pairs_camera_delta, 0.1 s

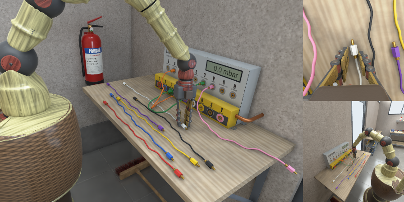R 148 98 971, 0 94 33, -96 9 -27, 26. Base. Camera 527, 4 -90 -43

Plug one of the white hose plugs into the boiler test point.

position x=-1 y=+2 z=+1 rotation rx=+0.0 ry=-0.1 rz=+0.2 grip=-26 | base forward=+0 left=+0 turn_left=+0.0
